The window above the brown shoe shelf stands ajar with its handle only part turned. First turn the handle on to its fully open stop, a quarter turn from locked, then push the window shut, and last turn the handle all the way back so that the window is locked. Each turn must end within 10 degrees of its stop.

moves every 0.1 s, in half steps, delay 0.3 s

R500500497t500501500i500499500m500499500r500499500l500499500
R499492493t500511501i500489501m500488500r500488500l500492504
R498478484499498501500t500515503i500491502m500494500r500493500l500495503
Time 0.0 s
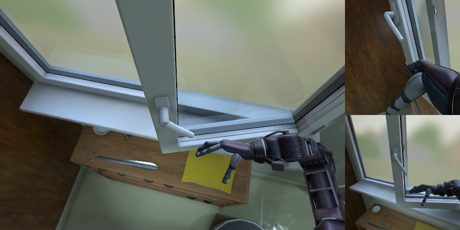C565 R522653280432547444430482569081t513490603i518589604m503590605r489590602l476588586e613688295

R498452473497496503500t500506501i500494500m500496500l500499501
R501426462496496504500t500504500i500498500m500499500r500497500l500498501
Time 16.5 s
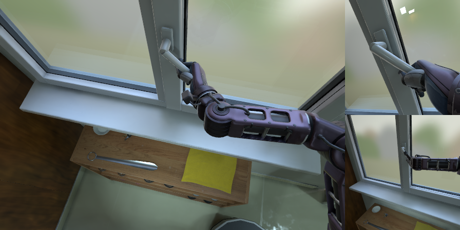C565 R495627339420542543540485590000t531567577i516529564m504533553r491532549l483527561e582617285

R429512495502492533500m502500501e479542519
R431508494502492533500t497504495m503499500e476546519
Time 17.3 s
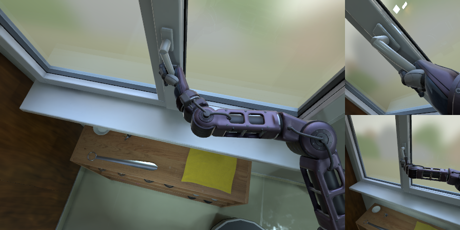C565 R481626340406503533533498595000t530567576i516529564m504534554r491532549l483527561e576636294

R457500486502496510500t496505492e480524500
R460500486500498508500t498504493e486510497
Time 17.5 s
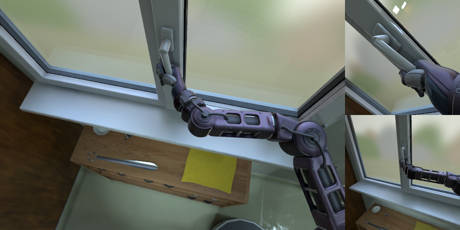C565 R480626341405498532532498595000t529567576i516529564m504534554r491532549l483527561e575641295

R462500488t497505492e484502496
R466500486t497505492e489502497
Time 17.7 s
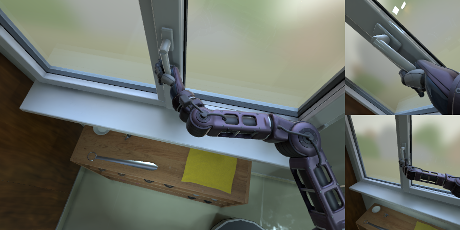C565 R479625341405495531531499595000t529567575i516529564m504534554r491532549l483527561e574644295

R483496483t496505492
R500490480
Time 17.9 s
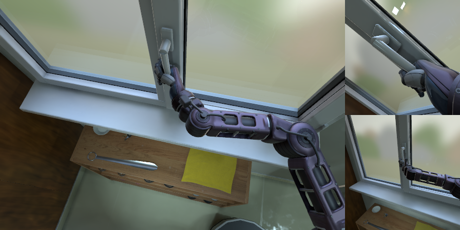C565 R479625341405493531531499595000t530567575i516529564m504534554r491532549l483527561e574644295

R503490480t496504493
R500490480500500503500t498503498r501500500
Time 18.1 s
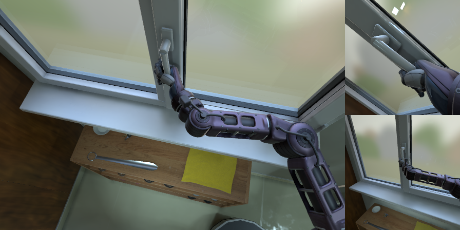C565 R479625341405493530530499595000t530567574i516529564m504534554r491532549l483527561e575645296

hold
Rt499503499m501499499
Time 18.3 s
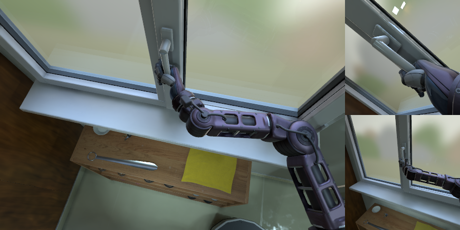C565 R479625340405493530530499595000t530567574i516529564m504534554r491532549l483527561e577645296

Rm501499498
R498498487t488469525i501501519m500497525r500497525l497513523
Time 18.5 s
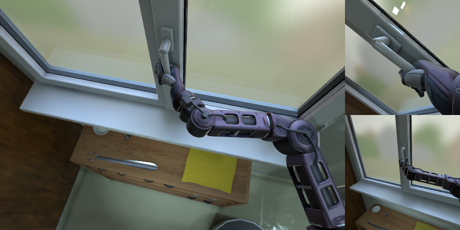C565 R480625340405492529530499596000t530567576i516529564m504534554r492532550l484527561e578645297

R500500486499500501500t482458528i501522541m498519552r497518551l493528531
R504502482i501527539r497525547
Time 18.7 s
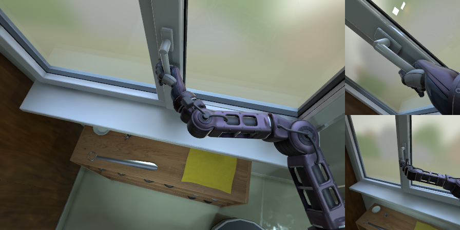C565 R480624339405492530530499595000t531567576i516529564m505533553r492532550l484527561e578645297

R508502480t486473508i501531524m499525524l497515508
R511506480499500499500t489485502i500519507m500510504r499509505
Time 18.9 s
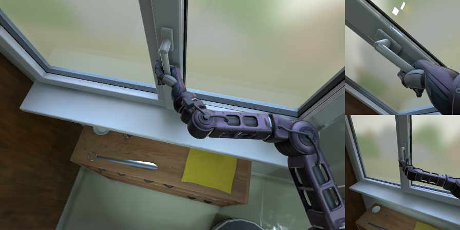C565 R480624338405492530530500595000t527549595i516527583m505530582r492528577l480538583e578645297

R511512483499498496500t497502498i500502500m500502500
R508524486497496489500t501522490i499487495m500494497r500497499e520494503
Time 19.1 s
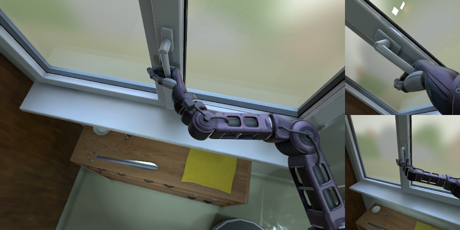C565 R481624337405491530530500595009t518530603i517551605m503551605r490551601l477553591e579645297

R510536487496494482500t504535480i499479491m500490495r501495499
R513546484494494477500t503529483i500481491r501496499
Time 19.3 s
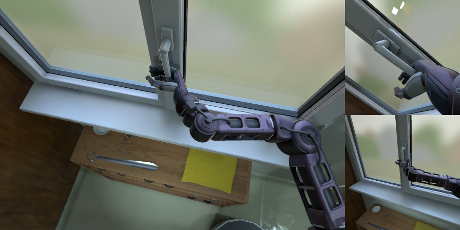C565 R482626336405493529529500596016t514526603i517556606m504554605r489552602l477553591e581646298

R517550480494492475500t502515492i501486495m500494499l500497500e533504507
R522548471495490476500t501506497i501488496m500498501r500499500l500496500e538504507
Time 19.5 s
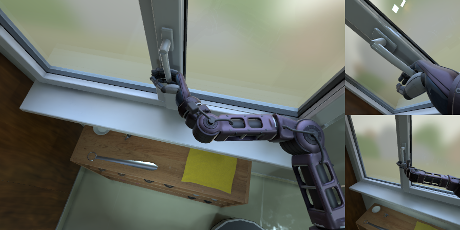C565 R483629336404499527527500596000t515543596i516549603m503548602r490550601l477553591e583645298

R529542461496490479500t498478509i500503503m500509505r499505502l500503500
R535532450496490482500t498479508
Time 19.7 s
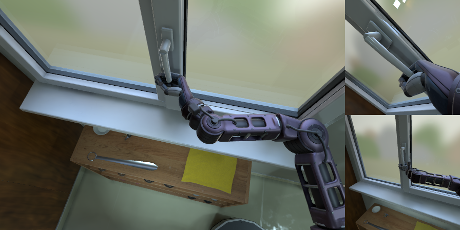C565 R485635335403508525525500597000t515547596i517551604m503544601r490548601l477552591e586645299

R535522442496490484500t498482506
R528514443497492489500i500501500r500502500
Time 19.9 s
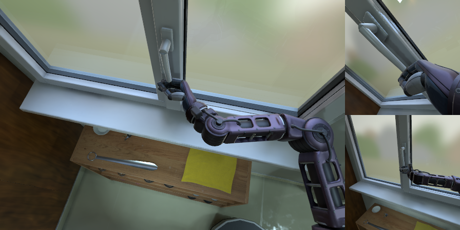C565 R488640331403515521521499598000t515543598i517550604m503545603r490549601l477551591e590646299

R518508453499496493500
R508502469
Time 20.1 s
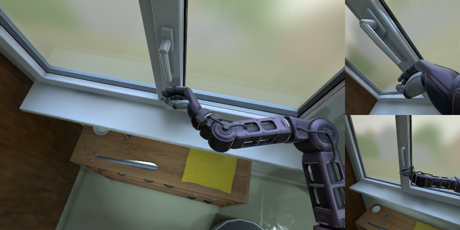C565 R491642326404521518518500598013t513528604i517553607m503552605r489552602l477555591e594648300

R501500484500498497500t500501501i501499499
hold
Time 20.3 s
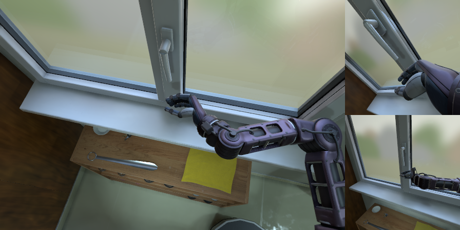C565 R494644321404524516516500599015t513525604i517553606m503553605r489553602l477555591e596648300

hold
hold
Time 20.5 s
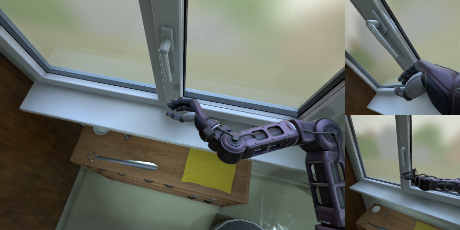C565 R494644319404524515516500599015t513525604i517553606m503553606r489553602l477555591e596648300

R503500480t500495500i500506500m500505500r500505500l500505500
R505502460500498497500t500483500i500518500m500516500r500517500l500517500
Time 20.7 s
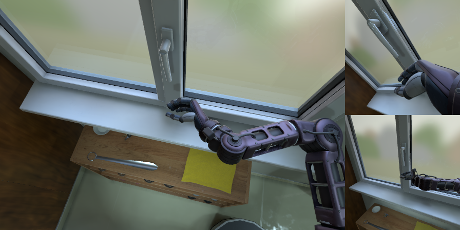C565 R494644319404525515516500599014t513526605i518552605m503553606r489553602l477555591e596648300

R505500438500496497500t500472500i500528500m500528500r500525500l499524498
R503498425t500469498i500530499m500527501r500526501l498525495
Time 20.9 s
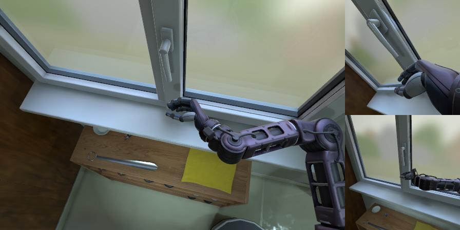C565 R494644318404525515515500599016t513525605i518553605m503554606r489554602l477556591e596648300

R502500432500498500500m500521499r500519500l500516495
R499500452500498500500
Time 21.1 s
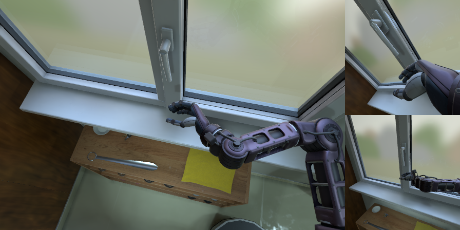C565 R495644313404526514514500599046t513511606i518569606m503569606r489569603l476571592e596648300

R500500475r500506499l501503498
hold
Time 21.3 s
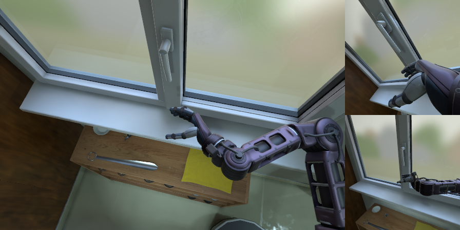C565 R495644305404526513514500599081t513493604i518588605m503585606r489584603l475585587e594646300

Rl500502499
hold
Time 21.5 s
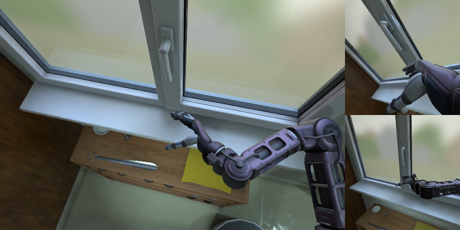C565 R495644302404526513513500599081t513490603i518589604m503589605r489588603l476586587e594645299

hold
hold
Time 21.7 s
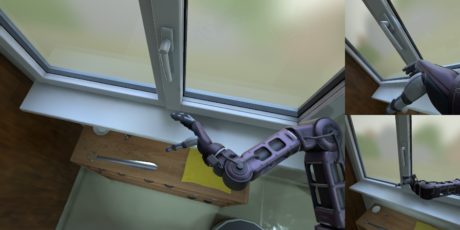C565 R495644303404526513513500599081t513490603i518589604m503590605r489590602l476586587e593645299

hold
hold
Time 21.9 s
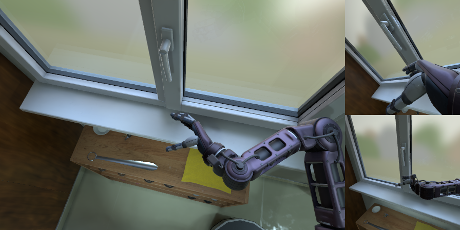C565 R495644302404526513513500599081t513489603i518589604m503590605r489590602l476588586e593645299

hold
hold
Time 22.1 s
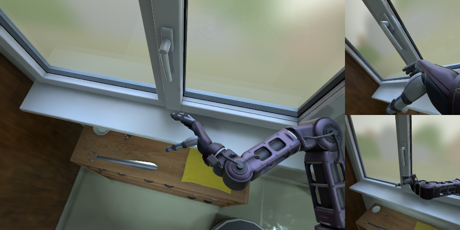C565 R495644302404526513513500599081t513489603i518589604m503590605r489590602l476588586e593645299

hold
hold
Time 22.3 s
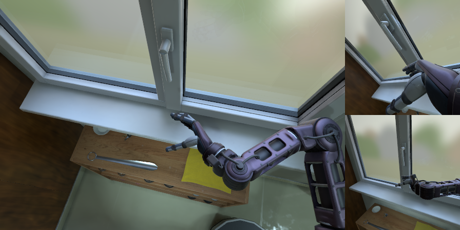C565 R495644302404526513513500599081t513489603i518589604m503590605r489590602l476588586e593645299

hold
hold
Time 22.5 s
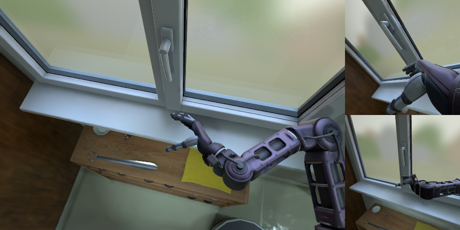C565 R495644302404526513513500599081t513489603i518589604m503590605r489590602l476588586e593645299

done
